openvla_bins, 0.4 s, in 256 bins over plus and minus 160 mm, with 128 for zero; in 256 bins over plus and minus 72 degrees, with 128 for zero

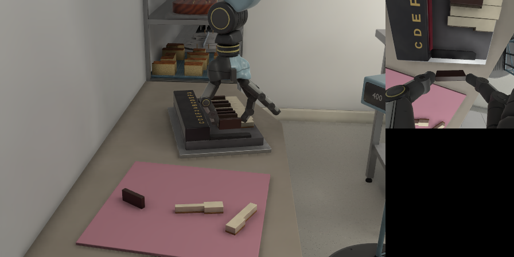R 102 -36 1345, 4 92 39, 99 -10 12, 60, tips 0 -41 176, 30 126 156, 0 43 179, -30 126 155. Base. Camera 610, 0 -92 -39

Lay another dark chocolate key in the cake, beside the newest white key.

134 111 186 129 132 129 76 128 128 128 128 128 128 128 128 128 128 128 128 128 128 128
